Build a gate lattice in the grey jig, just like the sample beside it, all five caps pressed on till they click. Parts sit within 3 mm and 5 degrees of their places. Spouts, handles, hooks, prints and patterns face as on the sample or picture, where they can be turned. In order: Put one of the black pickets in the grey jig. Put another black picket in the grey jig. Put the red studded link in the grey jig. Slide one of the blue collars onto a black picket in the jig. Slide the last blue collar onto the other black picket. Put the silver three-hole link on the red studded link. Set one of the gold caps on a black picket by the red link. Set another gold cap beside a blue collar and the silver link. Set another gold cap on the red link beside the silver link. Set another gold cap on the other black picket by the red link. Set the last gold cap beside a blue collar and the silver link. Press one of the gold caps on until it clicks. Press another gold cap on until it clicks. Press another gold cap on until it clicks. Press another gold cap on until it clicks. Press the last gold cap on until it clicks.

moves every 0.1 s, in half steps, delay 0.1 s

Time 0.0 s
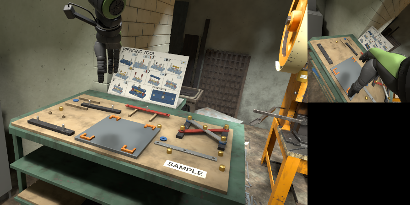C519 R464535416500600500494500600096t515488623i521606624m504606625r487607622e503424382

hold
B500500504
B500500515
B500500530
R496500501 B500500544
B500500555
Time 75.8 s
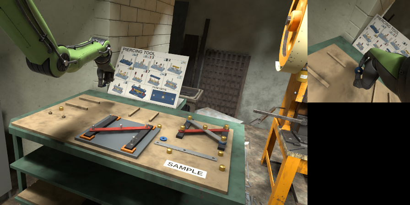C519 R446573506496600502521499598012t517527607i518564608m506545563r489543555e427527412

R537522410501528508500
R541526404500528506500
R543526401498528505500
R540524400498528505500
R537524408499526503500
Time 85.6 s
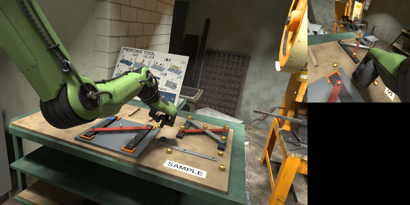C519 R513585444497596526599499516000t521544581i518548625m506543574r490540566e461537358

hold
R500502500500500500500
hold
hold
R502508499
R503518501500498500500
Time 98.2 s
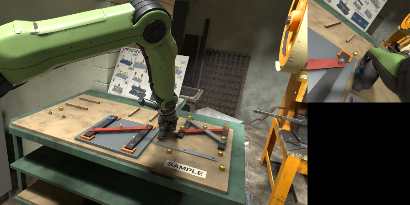C519 R517600453499600500537500593023t516521606i517574607m506544574r490540566e492496386

hold
Rt501504500i501496500
R500504500500502500500t501505500
R500506500499504498500i500495500
R501506502i500495500
Rt500501500i500496501
Rt500502500i500496501
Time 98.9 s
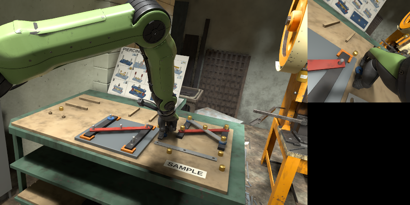C519 R517601453500600500538500592015t517525606i517568607m506544574r490540566e492497387

Rt500503500i500496501
R497504497t500499500i500500501
Rt500501499i500498499m500500499r500500499
Rt501505498i501495498m500500497r500500497
Rt501507498i501493498
Rm500500497r500500497
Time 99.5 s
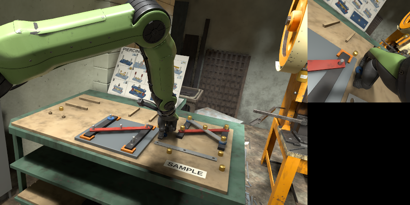C519 R517601453500600500538500592013t517527606i518566607m506544572r490540564e492497387

Rt500507498i501492498m500500497r500500497
Rm500500497r500500497
R499496498m500500497r500500497e502492499
R499482498e502478499
R499464498m500500497r500501497e501464497
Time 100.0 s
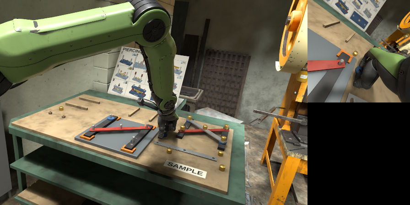C519 R517600453500600500538500592012t517527607i517565608m506544568r490540560e492496387

R499450498e501454493
R499440498i501492496m500500497r500501498e504450488
R499446498e503452490
R497454499t501508496m500501498r500501499e501456497
R498454501e499456498
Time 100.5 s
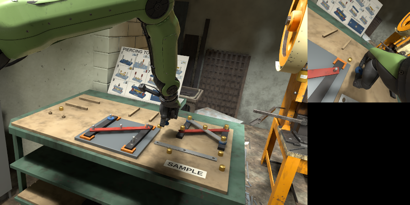C519 R517587453500600501538499593012t517527607i517565608m506544564r490541557e492484386

R498454501e500456500
R500458500r500501499e499458503
R499470498e499464507
R500486500
hold
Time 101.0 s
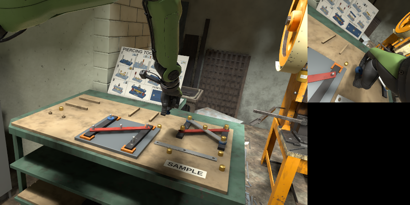C519 R517576453500600500538500592013t517527607i517565608m506545563r490543556e492472387

hold
hold
hold
R489500487508506499500
R477502475514510497500
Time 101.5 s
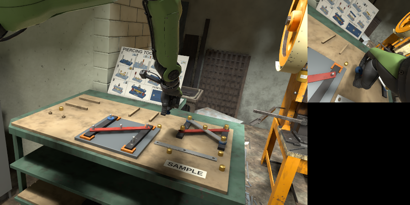C519 R517577453500600500539499592013t517527607i517565608m506545563r490543556e492472387

R464506463514512499500
R452510455515514500500
R441514448514516503500
R433516445512518504500
R430516442511520506500
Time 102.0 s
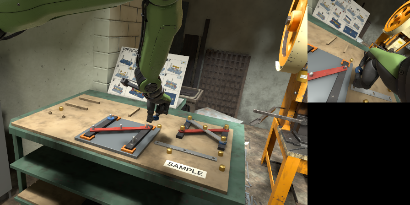C519 R504579441501599514551487585013t517527607i517565608m506545563r490543556e498475373

R431514441507520508500
R441516444505520507500
R454518449500518506500
R473526470495512509500
R489528489492506507500
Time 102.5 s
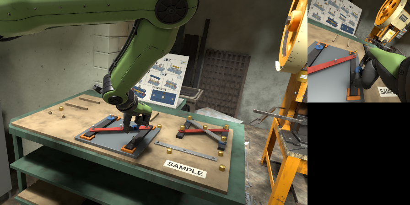C519 R489584426498598519566487574013t517527607i517565608m506545563r490543555e502484359

R497520499493502505500
hold
hold
R499500498
hold
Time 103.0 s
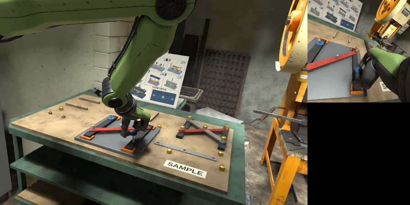C519 R488587425495599515568492573013t517527607i517565608m506545563r490543555e501483365

R499494503501500497500
R498488501503502497500
R497482499505502496500
R497482499504502494500
R500488500503500497500
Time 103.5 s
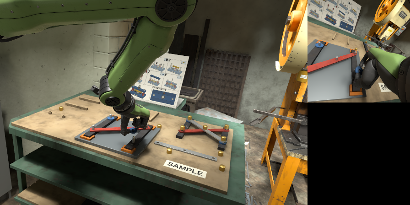C519 R488584426498598518568488572013t517527607i517565608m506545563r490543555e501484363

hold
hold
hold
B500500496
B500500484
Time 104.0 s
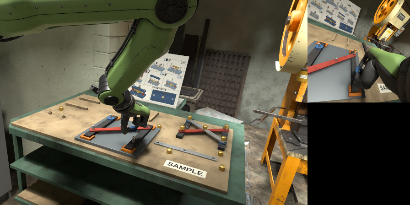C519 R488583426499598519568487572013t517527607i517565608m506545563r490543556e502484360

B500500474
B500500474
hold
hold
hold
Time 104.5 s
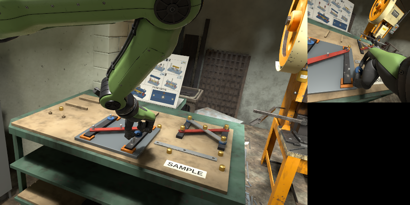C519 R493583417500598519573487567013t517527607i517565608m506545563r490543556e502484351

hold
hold
hold
hold
hold
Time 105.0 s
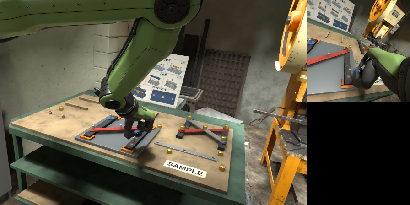C519 R493583418500598519572487568013t517527607i517565608m506545563r490543556e502484352

R496500510496490500500
R494500517492478497500
R491502521490474496500
R488502520488474498500
R488502520488474498500
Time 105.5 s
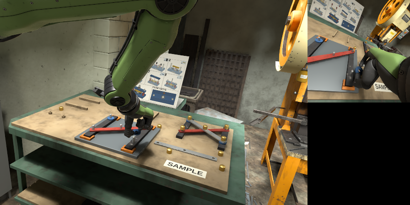C519 R491584421500599513561490579013t517527607i517565608m506545563r490543556e501481357

R490504519488478496500
R493514514488486498500
R495520509489494500500
R498514505494498500500
R500506500
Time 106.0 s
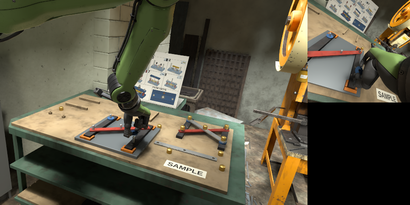C519 R489587425500600502549498587013t517527607i517565608m506545563r490543556e498476371

hold
hold
R499502498498496501500
R499504498496492500500
R501508497497500499500
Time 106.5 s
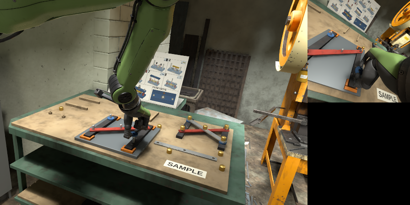C519 R489588424500600501547499588013t517527607i517565608m506545563r490543555e497476372

R501512497500510500500
R500516500500514500500
R499520503500516500500
R498524501498514501500
R500522500498512501500
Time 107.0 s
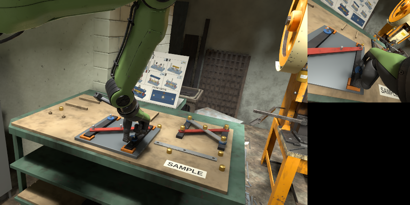C519 R489592424500600500556500583013t517527607i517565608m506545563r490543556e496477380

R500514500
hold
hold
Rt499506498i501494498
Rt500502499i501498499
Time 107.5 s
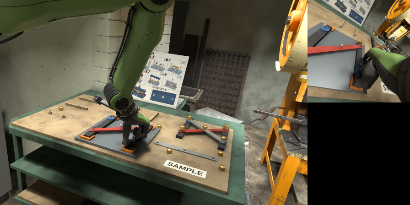C519 R489594424500600499559501581013t517527607i517565608m506545563r490543556e494478385

Rt500499500i500501500
Rt500497500i500502500
Rt500496501i499504500
Rt499495500i499505500
Ri499504500m500499505r500498505
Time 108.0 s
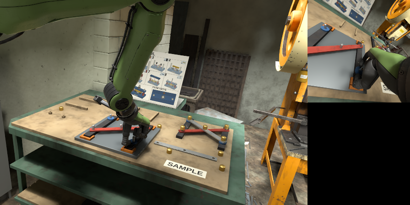C519 R489594424500600499559501581018t517524607i517569608m506545563r490543556e494478385

Rm500498507r500497506
Rm500499507r500498508
Rm500500506
Rr500500504
Rm500501503
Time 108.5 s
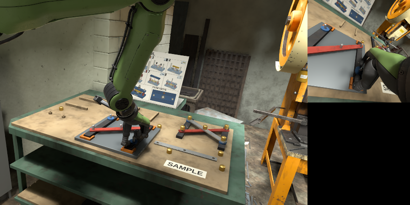C519 R489594424500600499559501581021t516521607i517572608m506543572r490540564e494478385

hold
R500496500t500501500m500500501
R499480498504498500500t500503499i500497499m500500499
R499464498507494501500t500502500i500498500m500499500
R504454500510486503500t500503499i500497499m500500499
R509456505511478506500t501501500i500500501m500500501
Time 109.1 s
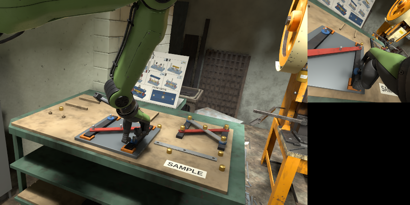C519 R489590424499600502557499582018t516523606i517570607m506543574r490540566e496477378

R517468510511476511500i500501500
R527480515510476513500
R537488511508478514500t500499500
R541494505508480514500
R545496495507484517500
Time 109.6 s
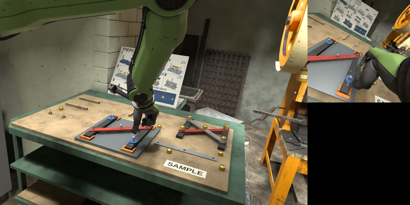C519 R495583427488599510539496592018t517524606i517570607m506543574r490540566e501480354

R548498485505486517500
R551498477504486516500
R553498470504488516500
R557498460502492516500
R560498450502494516500
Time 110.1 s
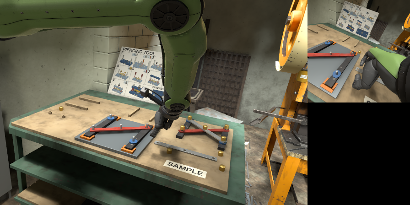C519 R508582423472595512526496596018t517524606i517570607m506543574r490540566e502487344

R564498438501494514500
R564496427501496514500
R564496418500500515500
R564494412499504513500
R560492407498506512500
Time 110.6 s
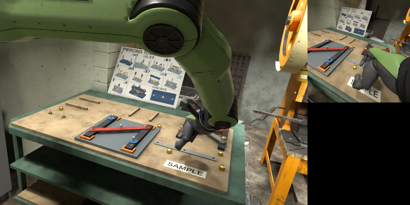C519 R525581405458590512523498597018t517524606i517570607m506543574r490540566e501494337

R553492406497508510500
R550492405497512508500
R549492401497516508500
R546490400496518506500
R543490401495522504500
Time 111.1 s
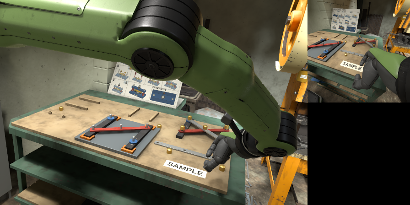C519 R541579379451586516533502594018t517524606i517570607m506543574r490540566e500501330

R541492408495526504500
R537492419496528501500
R531494436500526500500
R522498457503522501500
R511500478501514502500
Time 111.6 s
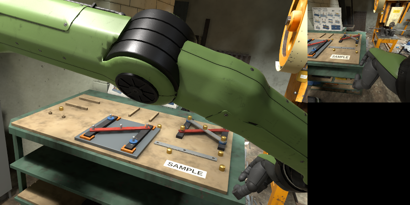C519 R552577356454585525555505584018t517524606i517570607m506543574r490540566e497507323

hold
R501500502
hold
B500500501
B500500509
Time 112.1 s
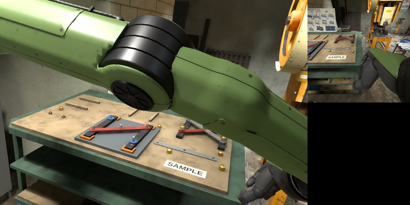C519 R553577353455585528560505580018t517524606i517570607m506543574r490540566e497509322

B500500524
R500498504 B500500541
B500500554
B500500563
R499500503499498498500 B500500567
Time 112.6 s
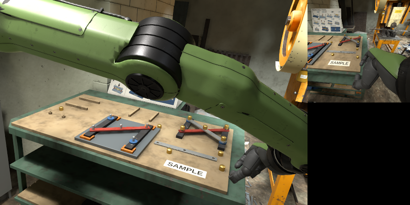C519 R552577373452585523550505586018t517524606i517570607m506543574r490540566e499508336

R499500503 B500500566
R498500501500500500500 B500500561
B500500552
B500500539
R501498497 B500500523
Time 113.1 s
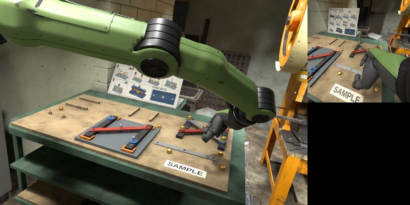C519 R542577416448585511528505596018t517524606i517570607m506543575r490540566e500508367

R500498496
R502500495
hold
hold
hold
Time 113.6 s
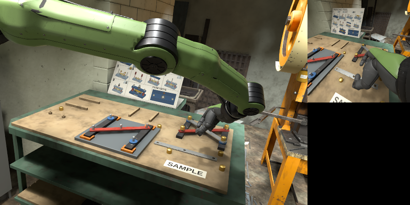C519 R540577422448585509524505597018t517524606i517570607m506543575r490540566e499508372

hold
R500508500e500508500
R500522500e500522500
R500532500e500534500
R500534500e500534500
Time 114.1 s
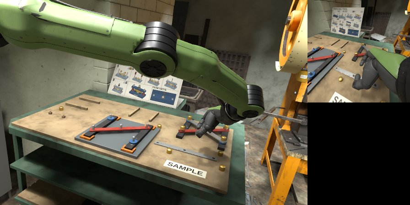C519 R540579422448585509524505597018t517524606i517570607m506543575r490540566e499511372

R500524500e500524500
hold
hold
hold
hold
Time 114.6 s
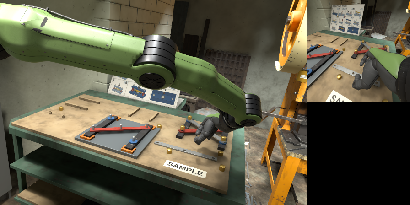C519 R540584422448585509524505597018t517524606i517570607m506543575r490540566e499516372

hold
R494512507501498497500
R489524515502498495500
R487540520502506495500
R488552518502512495500
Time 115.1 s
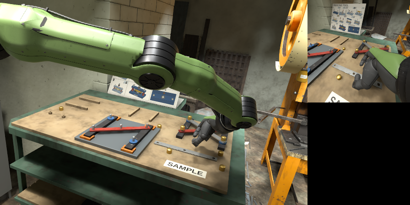C519 R539588424450586510524503597018t517524606i517570607m506543575r490540566e499516371

R491552510500514496500
R497542503500512496500
R498532501500510496500
R498520501500506496500
R500510500
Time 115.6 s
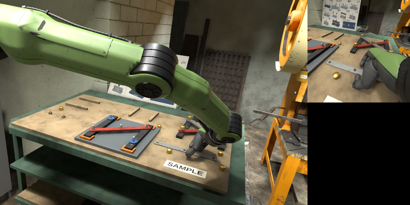C519 R537600426454588515534502594018t517524606i517570607m506543575r490540566e499520368

hold
hold
hold
R500502500501500497500t500505500i500495500
R497506499
R497506499i500495500
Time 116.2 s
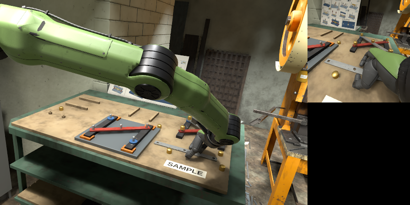C519 R537601426456588516535500594015t517526606i517568607m506543574r490540566e499520367

Ri500495500
hold
R500502500t500502500i501495500
Rt500503500
Rt500504500i501496500
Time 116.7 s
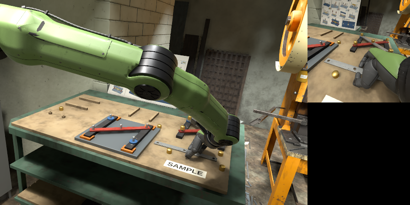C519 R537601426456588516535500594008t518529606i518562607m506543574r490540566e499521367

Rt499500500i500499500
Rt500503498i500496498m500500498r500500499
Rm500500497r500500497
Rt500505498i501495498m500500497
Rt500505498i501494497m500500497r500500497
R500496500t500505498i501493497m500500497r500500497e499496498
R500484500t500506498i501492497m500500497e499484498
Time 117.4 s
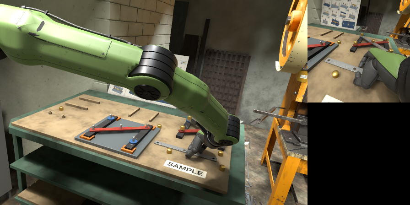C519 R537601426456588516535500594007t518531606i518562608m506544570r490540562e499521367

R498470501t500507496i501491496m500500497r500501497e499470498
R497458499t500505497i501493497m500500497e500462500
R497446499i501494497m500500497r500501498e501456502
R498442501i501493497m500500497r500501498e501454504
R498446501t500507496i501492496m500501498r500501498e501454502
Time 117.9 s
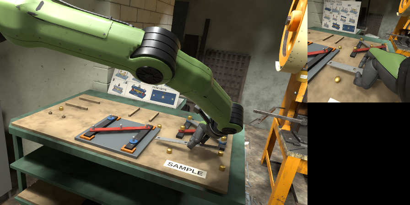C519 R537591426456588516534500594007t518531607i518561608m506544565r490541558e499512367

R497454499i502492496m500501498e500458500
R497452497i502491495r500501499e499458498
R497454497t500508496e499458498
R497452499t500509495i501490494e500458500
R496454500e500458500
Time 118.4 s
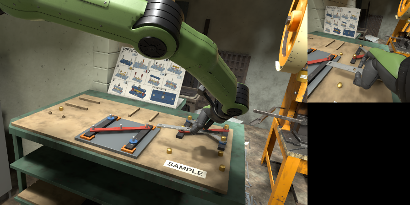C519 R537578426455588516534501594007t518531607i518561608m506545563r490543556e499499367

R496454500e500458500
R497452499e500458500
R497450499e500458500
R497452499e500458500
R497456499e499458498
